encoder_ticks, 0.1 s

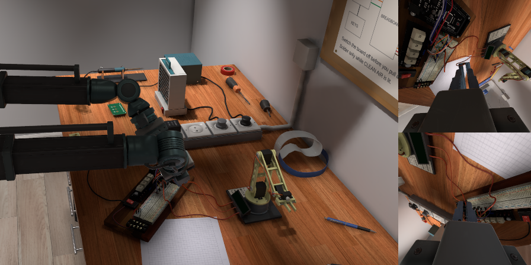R joints 7 199 205 32 -75 69, 925 -150 831, 32 48 -82, -92 -7 -39, 7. L joints -12 189 189 35 -59 86, 909 -128 859, 40 -59 -70, 89 6 45, 14. Torso joints 538. Camera 585 -1073 1619, 32 78 -54, 94 -32 9
2124,199,205,2413,1195,2834,7,1916,189,189,2450,1375,3028,14,538

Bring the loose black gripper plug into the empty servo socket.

2133,199,205,2449,1188,2827,4,1902,187,187,2400,1409,3038,14,538
